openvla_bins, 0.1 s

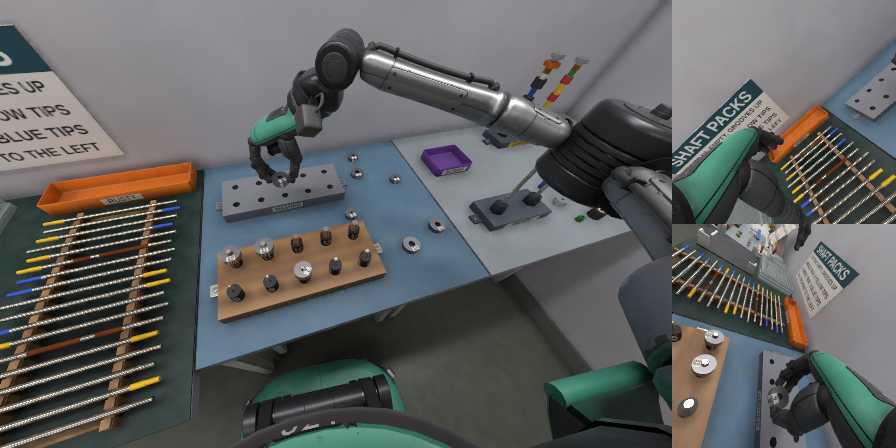R -108 -93 430, -5 58 81, -99 -16 6, 24, tips 15 26 125, 24 66 126, 6 65 125, -10 42 56, -22 41 51. L -444 -43 225, -3 58 81, 18 80 -57, 96, tips 15 12 123, 21 -106 124, 4 -106 125, -13 -107 122, -28 -104 102. Camera 420, 4 -58 -81

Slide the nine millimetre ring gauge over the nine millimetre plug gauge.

143 138 121 127 121 120 26 128 128 128 128 128 128 128 128 128 128 128 128 128 128 128 128 128 128 128 128 128 255 128 128 128 128 128 128 128 128 128 128 128 128 128 128 128
